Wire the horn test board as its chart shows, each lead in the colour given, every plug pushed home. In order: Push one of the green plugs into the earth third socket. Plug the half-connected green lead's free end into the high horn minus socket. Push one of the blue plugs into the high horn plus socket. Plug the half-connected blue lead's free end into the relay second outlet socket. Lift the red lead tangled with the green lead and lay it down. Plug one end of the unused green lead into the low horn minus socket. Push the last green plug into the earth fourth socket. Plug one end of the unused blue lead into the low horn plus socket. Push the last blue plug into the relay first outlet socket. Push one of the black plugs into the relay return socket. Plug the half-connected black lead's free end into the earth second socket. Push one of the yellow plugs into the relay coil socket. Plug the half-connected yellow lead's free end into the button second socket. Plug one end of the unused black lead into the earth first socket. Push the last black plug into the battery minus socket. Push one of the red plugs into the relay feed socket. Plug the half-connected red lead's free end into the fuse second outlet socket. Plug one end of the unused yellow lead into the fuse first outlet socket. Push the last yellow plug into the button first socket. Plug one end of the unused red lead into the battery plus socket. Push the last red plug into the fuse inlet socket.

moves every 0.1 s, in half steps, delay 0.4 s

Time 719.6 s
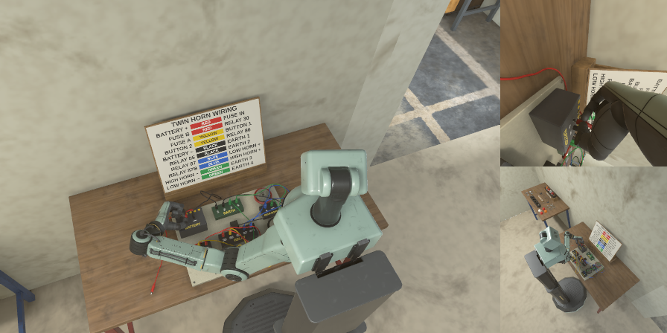C556 R451869435583550526466508594000t523543629i525565632m508554575r486552567e500839375

R503504496501498502500
R501506497502500504500
hold
hold
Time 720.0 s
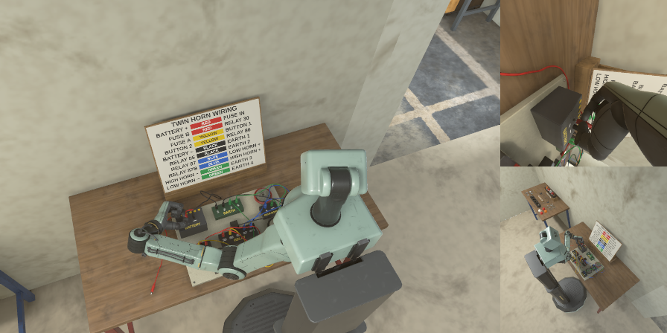C556 R451869435584548524466512593000t523543629i525565632m508554575r486552567e499838375

R498504496
R497504495
R495504496
R495504494
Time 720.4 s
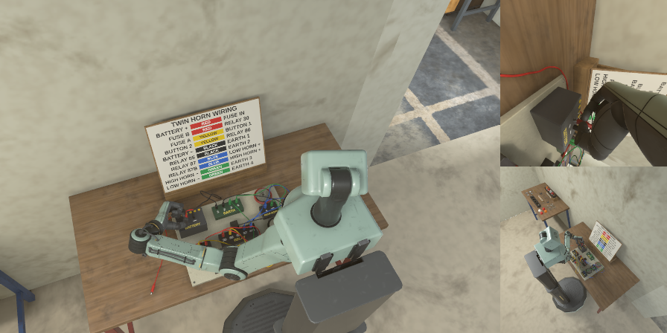C556 R451869435583549525466510593000t523543629i525565632m508554575r486552567e499838375

R495504498
R496504500
hold
R500504496
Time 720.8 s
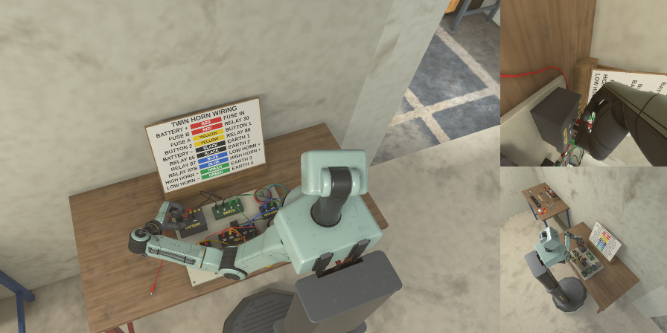C556 R451869435583549525466510594000t523543629i525565632m508554575r486552567e499838375

R501504497
R497506499
R499506498
hold
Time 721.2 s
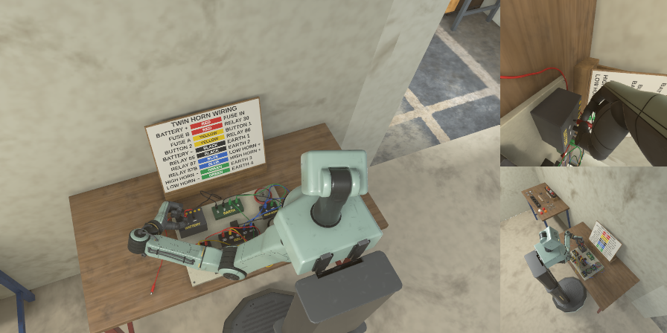C556 R451869435583549525466510593000t522543629i525565632m508554575r486552567e499838375

hold
R498504496505500502500
R495504494513500504500
R493504495516500505500
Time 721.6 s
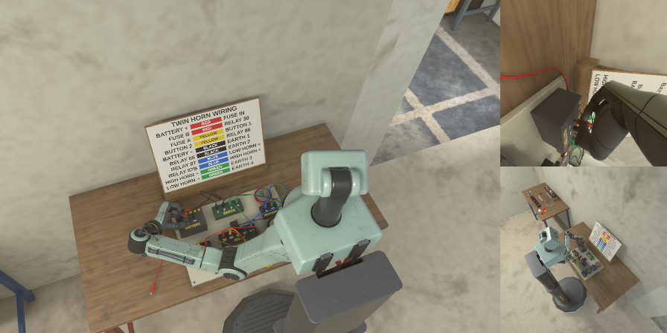C556 R451869435583549525466510593000t522544629i525565632m508554575r486552567e499838375

R492506493513498504500
R490506494511498503500
R489506497506500503500
hold
